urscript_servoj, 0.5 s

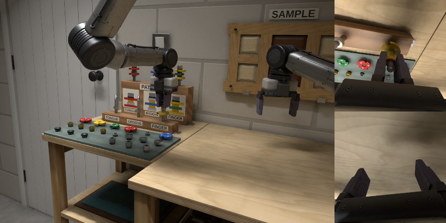R joints -13 8 -32 122 0 -106 32, 250 -99 129, 0 0 -100, 0 -100 0, 94. L joints 9 39 -36 104 37 -88 12, 387 280 107, 0 0 -100, -40 -92 0, 19. Torso joints 774. Base. Camera -631 189 325, 97 7 -24, 8 -100 3
servoj([-0.2350, 0.1440, -0.5508, 2.1221, -0.0032, -1.8474, 0.5665]) # right
rq_move(0) # right
servoj([0.1634, 0.6781, -0.6198, 1.8108, 0.6411, -1.5341, 0.2171]) # left
rq_move(204) # left
set_torso([0.774])
set_base([0.000, 0.000, 0.0000])

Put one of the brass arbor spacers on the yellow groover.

servoj([0.1584, 0.6572, -0.6345, 1.7483, 0.6190, -1.4827, 0.1972]) # left
rq_move(172) # left
set_base([0.000, 0.000, -0.0004])
